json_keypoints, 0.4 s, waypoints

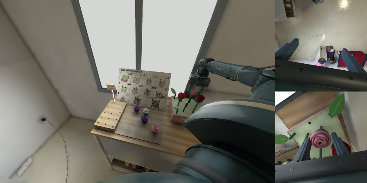R 311 -691 178, 0 0 -100, -89 -46 0, 52. L 268 337 359, 0 -1 -100, -47 88 -1, 110. Base. Head -36 37. Camera 100 -50 595, 65 -46 -60, -58 -81 0
{"right": {"points": [311.0, -690.6, 297.9, 343.5, -673.9, 178.0, 279.2, -707.4, 177.8]}, "left": {"points": [268.5, 338.2, 479.1, 237.4, 394.5, 358.7, 299.1, 280.1, 359.5]}, "base": [0.0, 0.0, 0.000], "head": [-0.621, 0.647]}

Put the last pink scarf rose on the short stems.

{"right": {"points": [310.4, -691.3, 296.7, 348.0, -672.3, 176.8, 273.8, -710.5, 176.6]}, "left": {"points": [268.7, 338.0, 479.2, 237.5, 394.2, 358.9, 299.2, 279.9, 359.6]}, "base": [0.1, 0.1, 0.000]}
